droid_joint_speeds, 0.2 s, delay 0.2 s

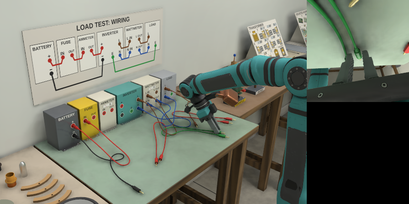R joints 29 0 117 -19 92 149, 426 -280 20, -56 -6 -83, 11 -99 0, 20. Camera 106 1005 742, 40 -82 -42, -90 -44 0

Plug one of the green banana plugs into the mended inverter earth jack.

[0.00, 0.01, 0.00, 0.00, 0.00, 0.00, 0.97]
